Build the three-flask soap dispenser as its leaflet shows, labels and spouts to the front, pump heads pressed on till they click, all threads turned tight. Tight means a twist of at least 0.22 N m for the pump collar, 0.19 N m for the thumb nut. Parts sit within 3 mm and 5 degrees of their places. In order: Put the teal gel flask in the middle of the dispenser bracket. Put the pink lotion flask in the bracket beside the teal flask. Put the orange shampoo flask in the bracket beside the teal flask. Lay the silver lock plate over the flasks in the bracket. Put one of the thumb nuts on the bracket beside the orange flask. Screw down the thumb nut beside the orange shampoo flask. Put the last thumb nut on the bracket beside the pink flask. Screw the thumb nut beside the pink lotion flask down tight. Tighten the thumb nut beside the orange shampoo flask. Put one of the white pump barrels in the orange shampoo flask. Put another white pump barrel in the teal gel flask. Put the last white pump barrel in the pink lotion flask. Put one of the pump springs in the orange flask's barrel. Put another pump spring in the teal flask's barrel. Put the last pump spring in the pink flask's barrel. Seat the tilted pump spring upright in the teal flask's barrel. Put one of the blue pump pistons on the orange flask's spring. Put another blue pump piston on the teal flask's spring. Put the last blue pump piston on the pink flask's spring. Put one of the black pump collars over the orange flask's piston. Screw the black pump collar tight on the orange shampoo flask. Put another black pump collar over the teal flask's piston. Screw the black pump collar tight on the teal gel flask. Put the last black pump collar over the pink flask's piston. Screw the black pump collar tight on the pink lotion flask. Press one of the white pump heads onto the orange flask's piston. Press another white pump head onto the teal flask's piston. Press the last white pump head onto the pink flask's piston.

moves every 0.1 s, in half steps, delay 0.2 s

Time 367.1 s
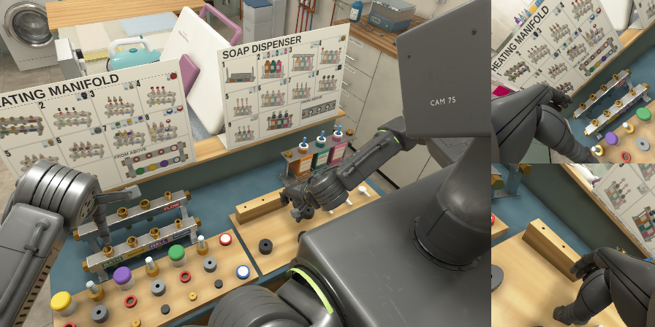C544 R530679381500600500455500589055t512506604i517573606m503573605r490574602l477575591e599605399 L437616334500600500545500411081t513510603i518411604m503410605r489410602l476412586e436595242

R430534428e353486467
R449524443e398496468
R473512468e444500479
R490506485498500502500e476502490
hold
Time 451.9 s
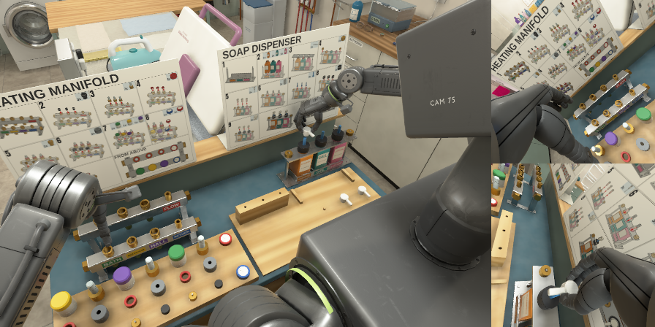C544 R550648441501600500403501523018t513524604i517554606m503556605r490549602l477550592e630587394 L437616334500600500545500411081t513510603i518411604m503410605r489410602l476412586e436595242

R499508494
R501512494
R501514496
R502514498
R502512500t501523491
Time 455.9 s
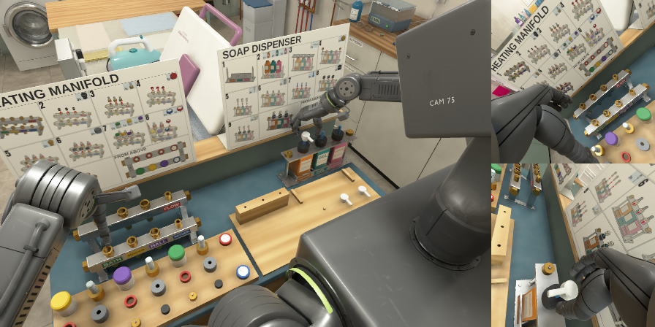C544 R549652441501600500404501527043t512512604i518567606m503568605r490566602l478566592e629589394 L437616334500600500545500411081t513510603i518411604m503410605r489410602l476412586e436595242

R502494498t501500500
R503474495
R509454491e511478494
R532448471500498500500e539474480
R556460447
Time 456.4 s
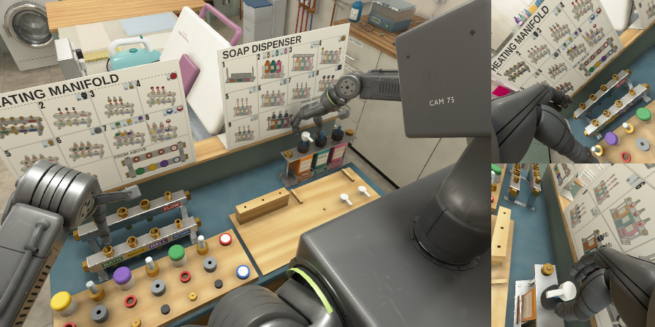C544 R549650441501600500404501527044t513511604i518568606m503567605r490568602l477570591e630589394 L437616334500600500545500411081t513510603i518411604m503410605r489410602l476412586e436595242

R576494429500498500500
R585526422
R586550419498498500500
R584560420498496500500
R579570423
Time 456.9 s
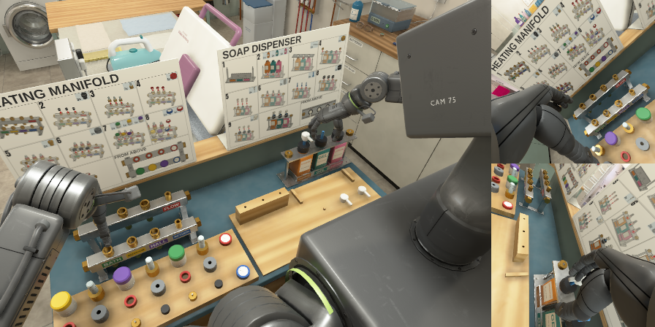C544 R563647429501600501403500526044t513511604i518568606m503567605r490568602l477570591e644586385 L437616334500600500545500411081t513510603i518411604m503410605r489410602l476412586e436595242

R572576430
R558578442498498500500
R542576457
R528576471
R519576481
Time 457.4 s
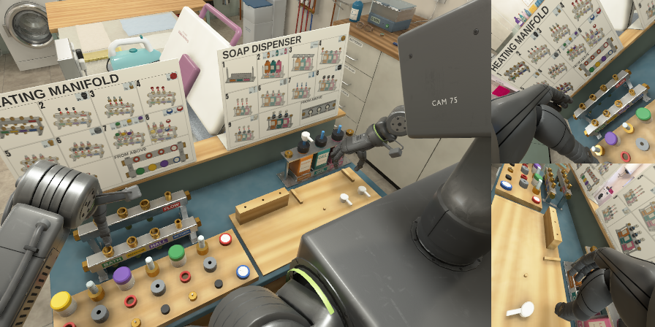C544 R578663414500600501403500524044t513511604i518568606m503567605r490568602l477570591e658593372 L437616334500600500545500411081t513510603i518411604m503410605r489410602l476412586e436595242

R512576488500498500500e485510519
R507576493e478508526
R503568495500498500500e477514524
R502556498
R502536498
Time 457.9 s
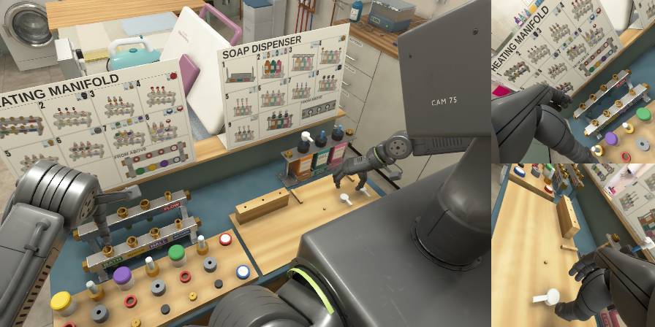C544 R581680411500600500403500523044t513511604i518568606m503567605r490568602l477570591e657595373 L437616334500600500545500411081t513510603i518411604m503410605r489410602l476412586e436595242

hold
hold
hold
R500512498t500503500i500497500m500497500r500497500l500496500
R500524500t500505500i500495500m500495500r500495500l500494500
R502526500500502500500t500505500i500495500l500494500
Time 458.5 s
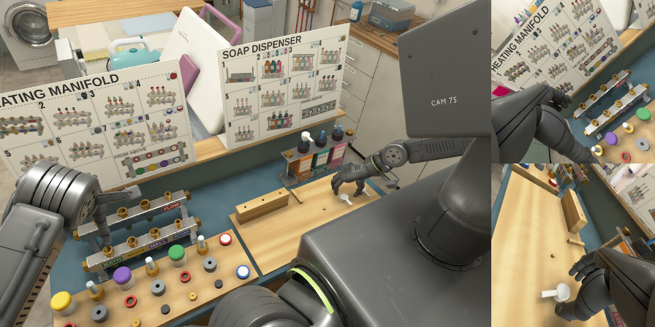C544 R581686411500600500403500522044t513511604i518568606m503567605r490568602l477570591e654598376 L437616334500600500545500411081t513510603i518411604m503410605r489410602l476412586e436595242

R502520500t500505500i500494500m500495500r500495500l500494500
Rt500504500i500494500m500495500r500495500l500494500
Rt500504500i500494500m500495500r500495500l500494500
Rt500504500i500494500m500495500r500495500l500495500
Rt500504500i500493500m500495500r500495500l500495500
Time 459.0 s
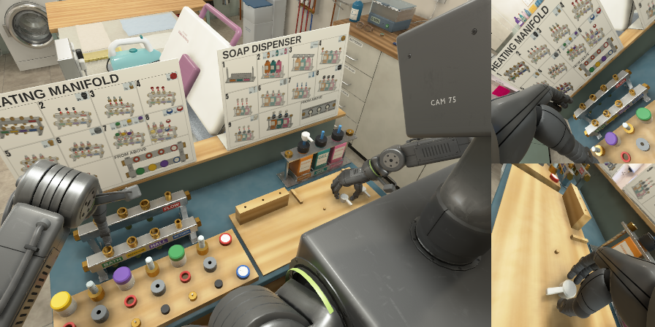C544 R581691411500600500403500523030t513517604i518560606m503560605r490561602l477561591e653599378 L437616334500600500545500411081t513510603i518411604m503410605r489410602l476412586e436595242

Rt500504500i500493499m500495500r500495500l500495500
Rt500499500i500498499m500495500r500495500l500496500
Rt500505499i500495499m500499500r500493500l500495500
R502496500t501515496i499491497m500498498
R500476502t501520494i499488497m501497498
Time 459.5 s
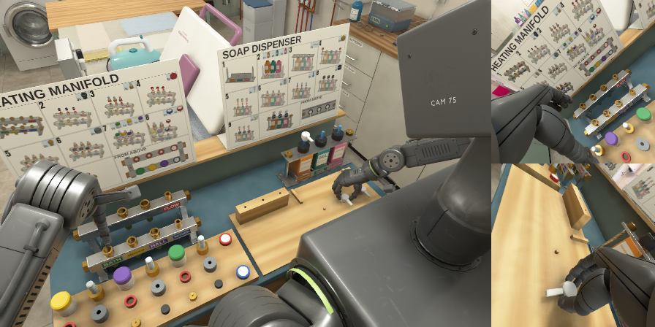C544 R581691411500600500403500523022t513519605i518554606m503554606r490552602l477553591e652599378 L437616334500600500545500411081t513510603i518411604m503410605r489410602l476412586e436595242

R497450507m501496498
R488422528i499487496m501494498r500499500l500499500
R480406550t502517495
R471402569t503520494i499485495m500492497
R466402578
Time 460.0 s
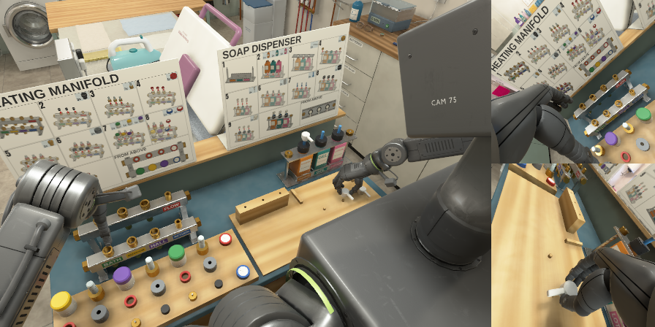C544 R581684413500600500403500523019t512523604i518554606m504555605r490548602l477550591e654597376 L437616334500600500545500411081t513510603i518411604m503410605r489410602l476412586e436595242

R464402583t503521493
R464402583
R464402583t503523492i499484494e456474539
R464404583t503524492e446472541
R464408583e442472542
